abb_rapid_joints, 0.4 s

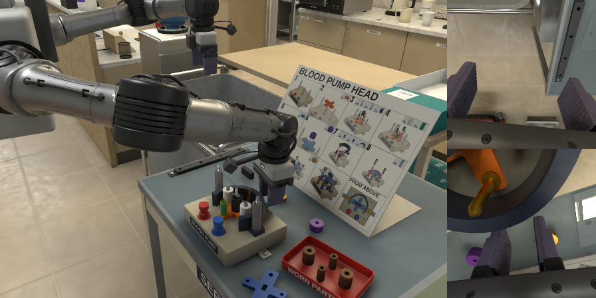R joints 100 61 -122 91 95 -67 29, 525 -433 52, 0 0 -100, 1 100 0, 29. L joints 97 14 -84 89 96 -98 75, 520 -8 250, 0 0 -100, 0 -100 0, 94. Torso joints 323. Base. Camera 155 -1045 563, 33 81 -48, 92 -38 -1
T_ROB_R: MoveAbsJ [99.9,60.7,-121.8,91.3,94.7,-66.9,28.6], vmax, fine, tool0;
T_ROB_R: g_MoveTo 28.8;
T_ROB_L: MoveAbsJ [96.5,14.2,-84.1,88.7,96.3,-97.7,75.3], vmax, fine, tool0;
T_ROB_L: g_MoveTo 94.0;
Set_torso [323.2];
Set_base [0.0,0.0,0.0];

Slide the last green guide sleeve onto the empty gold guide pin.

T_ROB_R: MoveAbsJ [97.8,60.1,-121.8,90.4,94.0,-65.0,28.7], vmax, fine, tool0;
T_ROB_R: g_MoveTo 0.0;
Set_base [0.0,0.1,0.0];
